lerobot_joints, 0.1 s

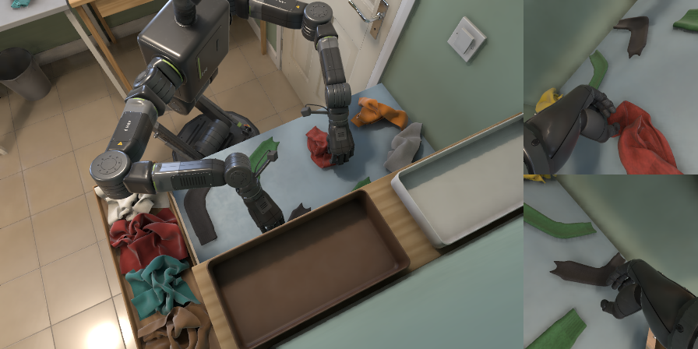R joints 132 67 -120 106 -110 68 -118, 543 -389 107, 0 0 -100, 94 -35 0, 30, tips 15 24 124, 21 70 125, 4 69 125, -12 70 122, -27 72 109. L joints 97 10 -90 67 84 -53 8, 618 -77 36, 0 0 -100, -63 77 0, 19, tips 15 -30 124, 21 -64 125, 4 -63 125, -13 -64 121, -28 -66 110. Torso joints 191. Base. Camera 668 -620 1043, -21 34 -92, 88 47 -3
{"right_j1.pos": 132.2, "right_j2.pos": 67.4, "right_j3.pos": -120.5, "right_j4.pos": 105.6, "right_j5.pos": -110.3, "right_j6.pos": 67.9, "right_j7.pos": -117.9, "right_grip.pos": 31, "right_thumb_x.pos": 14.5, "right_thumb_y.pos": 24.5, "right_thumb_z.pos": 124.5, "right_index_x.pos": 21.2, "right_index_y.pos": 69.6, "right_index_z.pos": 125.1, "right_middle_x.pos": 3.9, "right_middle_y.pos": 69.1, "right_middle_z.pos": 125.1, "right_ring_x.pos": -12.2, "right_ring_y.pos": 69.6, "right_ring_z.pos": 121.9, "right_little_x.pos": -27.1, "right_little_y.pos": 71.7, "right_little_z.pos": 109.3, "left_j1.pos": 97.4, "left_j2.pos": 9.6, "left_j3.pos": -89.9, "left_j4.pos": 66.8, "left_j5.pos": 83.7, "left_j6.pos": -52.6, "left_j7.pos": 8.3, "left_grip.pos": 19, "left_thumb_x.pos": 14.9, "left_thumb_y.pos": -29.5, "left_thumb_z.pos": 123.9, "left_index_x.pos": 21.0, "left_index_y.pos": -63.7, "left_index_z.pos": 125.1, "left_middle_x.pos": 3.5, "left_middle_y.pos": -62.7, "left_middle_z.pos": 125.1, "left_ring_x.pos": -12.9, "left_ring_y.pos": -64.0, "left_ring_z.pos": 121.4, "left_little_x.pos": -28.0, "left_little_y.pos": -66.1, "left_little_z.pos": 109.5, "t1.pos": 190.6, "forward.pos": 0.0, "left.pos": 0.0, "turn_left.pos": 0.0}

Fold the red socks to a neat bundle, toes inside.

{"right_j1.pos": 132.2, "right_j2.pos": 67.4, "right_j3.pos": -120.5, "right_j4.pos": 105.5, "right_j5.pos": -110.3, "right_j6.pos": 67.9, "right_j7.pos": -117.9, "right_grip.pos": 31, "right_thumb_x.pos": 14.6, "right_thumb_y.pos": 24.1, "right_thumb_z.pos": 124.5, "right_index_x.pos": 21.1, "right_index_y.pos": 69.7, "right_index_z.pos": 125.1, "right_middle_x.pos": 4.0, "right_middle_y.pos": 69.2, "right_middle_z.pos": 125.0, "right_ring_x.pos": -12.2, "right_ring_y.pos": 69.7, "right_ring_z.pos": 121.9, "right_little_x.pos": -27.1, "right_little_y.pos": 71.9, "right_little_z.pos": 109.3, "left_j1.pos": 96.4, "left_j2.pos": 9.6, "left_j3.pos": -90.2, "left_j4.pos": 66.6, "left_j5.pos": 83.0, "left_j6.pos": -51.7, "left_j7.pos": 8.3, "left_grip.pos": 19, "left_thumb_x.pos": 15.3, "left_thumb_y.pos": -29.8, "left_thumb_z.pos": 124.8, "left_index_x.pos": 21.3, "left_index_y.pos": -63.2, "left_index_z.pos": 125.4, "left_middle_x.pos": 3.6, "left_middle_y.pos": -62.8, "left_middle_z.pos": 125.0, "left_ring_x.pos": -12.9, "left_ring_y.pos": -64.1, "left_ring_z.pos": 121.4, "left_little_x.pos": -28.0, "left_little_y.pos": -66.2, "left_little_z.pos": 109.5, "t1.pos": 190.6, "forward.pos": 0.0, "left.pos": 0.0, "turn_left.pos": 0.0}
